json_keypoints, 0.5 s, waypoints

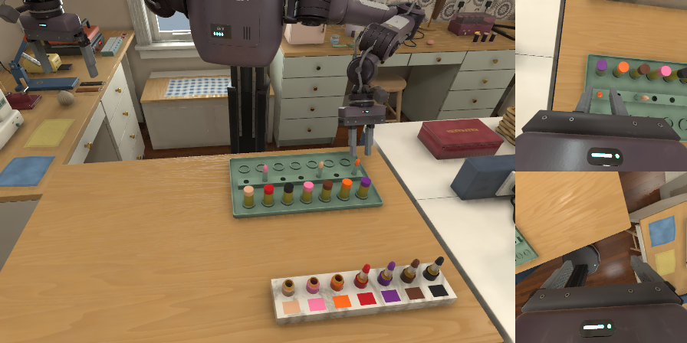R 444 -322 1184, 0 0 -100, 0 -100 0, 110. L 362 403 985, 46 14 -87, 30 -95 0, 31. Base. Camera 1072 243 1500, -74 -13 -66, -18 98 1
{"right": {"points": [443.9, -322.1, 1304.3, 443.7, -257.0, 1184.4, 443.7, -387.0, 1184.2]}, "left": {"points": [306.8, 386.2, 1089.6, 370.0, 379.0, 984.7, 354.9, 427.7, 984.7]}, "base": [0.0, 0.0, 0.000]}

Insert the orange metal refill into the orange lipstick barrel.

{"right": {"points": [445.3, -322.0, 1303.8, 445.1, -256.8, 1183.9, 445.1, -386.8, 1183.7]}, "left": {"points": [304.1, 387.2, 1042.2, 366.7, 380.1, 936.9, 351.5, 428.7, 936.9]}}
